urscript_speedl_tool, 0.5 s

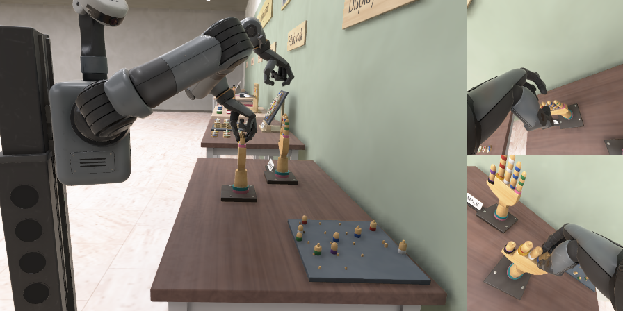R 35 204 1132, 0 100 1, 100 0 1, 9, tips 16 34 124, 25 60 125, 6 59 125, -14 43 56. L 162 33 1272, 0 100 0, -95 0 -32, 14, tips 17 -25 107, 26 -68 110, 6 -44 75, -13 -40 67. Base. Camera 1156, 1 23 97, 100 -3 0

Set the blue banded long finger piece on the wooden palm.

speedl(in_tool([0.000, 0.000, 0.000, 0.00, 0.00, 0.00]), a=5) # right
rq_move(213) # right
set_thumb([-0.002, -0.020, 0.003]) # right
set_index([0.000, 0.013, 0.002]) # right
set_middle([0.000, 0.013, 0.003]) # right
set_ring([0.000, 0.000, 0.000]) # right
speedl(in_tool([0.000, 0.000, 0.000, 0.00, 0.00, 0.00]), a=5) # left
rq_move(217) # left
set_thumb([0.000, 0.000, 0.000]) # left
set_index([0.000, 0.000, 0.000]) # left
set_middle([0.000, 0.000, 0.000]) # left
set_ring([0.000, 0.000, 0.000]) # left
set_base([0.000, 0.000, 0.000])
